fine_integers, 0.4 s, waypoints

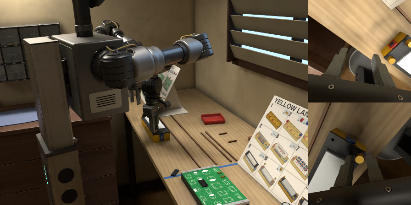R 321 2 839, 0 0 -100, -84 -55 0, 24. L 369 303 881, 0 0 -100, 21 -98 0, 47. Base. Camera -287 -1177 1415, 44 84 -32, 88 -48 -6
32066,206,83875,27613,-14962,-13,2414,36920,30300,88061,-31230,-3271,-2,4690,0,0,0

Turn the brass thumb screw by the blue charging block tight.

32033,200,83920,31407,424,-3,2414,36931,30298,88065,-31227,-3269,-5,4690,-6,0,-6
